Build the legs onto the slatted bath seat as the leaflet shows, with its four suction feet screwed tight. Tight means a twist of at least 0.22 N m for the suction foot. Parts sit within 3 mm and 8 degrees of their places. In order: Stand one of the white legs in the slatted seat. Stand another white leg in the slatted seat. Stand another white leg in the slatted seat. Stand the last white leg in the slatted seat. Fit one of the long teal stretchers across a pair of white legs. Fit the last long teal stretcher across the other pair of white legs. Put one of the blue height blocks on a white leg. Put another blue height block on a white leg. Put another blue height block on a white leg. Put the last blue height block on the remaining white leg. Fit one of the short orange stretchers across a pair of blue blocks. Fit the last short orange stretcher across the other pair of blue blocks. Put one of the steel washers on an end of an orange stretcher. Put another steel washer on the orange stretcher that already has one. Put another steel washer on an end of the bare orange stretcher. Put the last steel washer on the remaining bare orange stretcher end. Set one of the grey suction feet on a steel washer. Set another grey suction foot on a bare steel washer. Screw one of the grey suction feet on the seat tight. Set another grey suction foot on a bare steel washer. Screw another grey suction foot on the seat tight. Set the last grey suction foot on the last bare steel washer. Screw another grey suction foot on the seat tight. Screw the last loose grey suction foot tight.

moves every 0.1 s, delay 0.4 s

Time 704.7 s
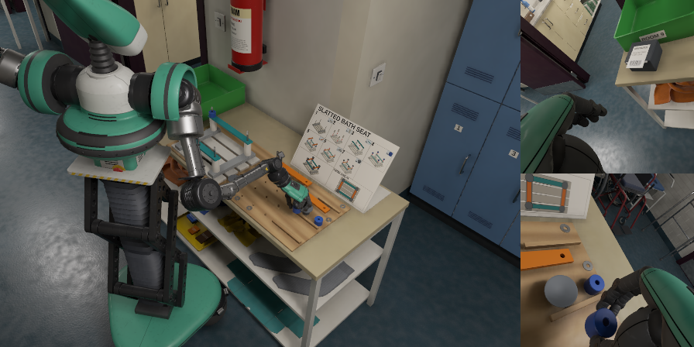C541 R538782535500600500598500482027t515525624i524566626m507567625r490543556l478542551e459716474 L310724625499600499483499401096t515512623i521394624m504394625r487393622l472396602e271626543

R474483551500486501500e516508520
R474483551501485501500e518507522
R473483551501485501500e517508525
R473483551501486501500e515508529
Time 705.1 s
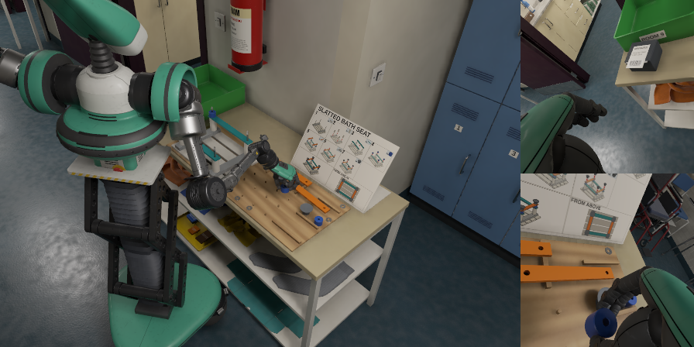C541 R525774558500600501600500505027t515525624i524566626m507567625r490543556l478542551e464719480 L310724625499600499483499402096t515512623i521394624m504394625r487393622l472396602e271626543

R473482551501486501500e515508533
R473482551501486501500e514507535
R473483551501485501500
R474483551500485500500
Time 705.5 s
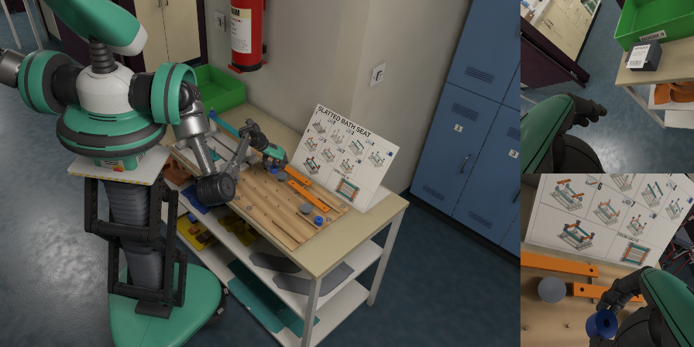C541 R516768576499600501597500523026t515525624i524566626m507567625r490543556l478542551e470721487 L310724625499600499483499401096t515512623i521394624m504394625r487393622l472396602e271626543

R473483551500486500500
R473483551501486501500t500508499m500497500
R473483550501486501500t500509498
R474486548501486501500
